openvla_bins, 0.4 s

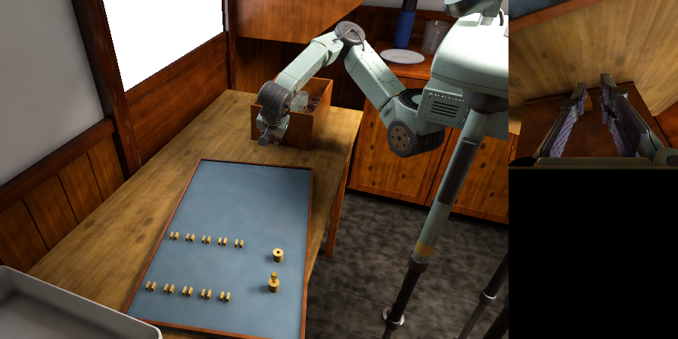R 56 -93 1158, 2 37 93, -91 -38 17, 19. Base. Camera 665, -1 -80 -59

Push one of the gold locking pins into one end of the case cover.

131 123 135 126 128 128 41 128 128 128
